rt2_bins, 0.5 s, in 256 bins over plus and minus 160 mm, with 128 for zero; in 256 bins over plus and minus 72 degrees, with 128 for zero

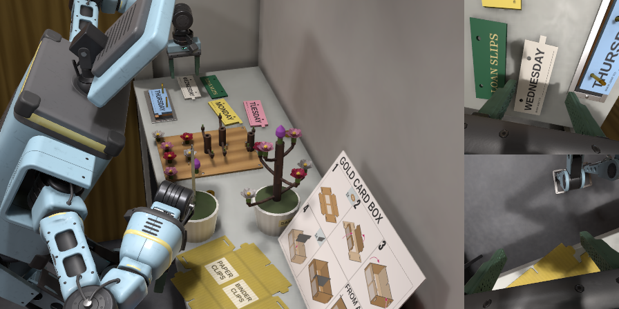R 290 -296 79, -20 0 -98, 0 100 0, 110. L 347 621 71, 0 -1 -100, -98 -19 0, 74. Base. Camera 390 -1347 1183, 5 80 -60, 100 -6 0

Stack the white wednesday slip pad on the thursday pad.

0 128 128 128 128 128 128 0 137 137 109 128 128 128 83 128 128 128
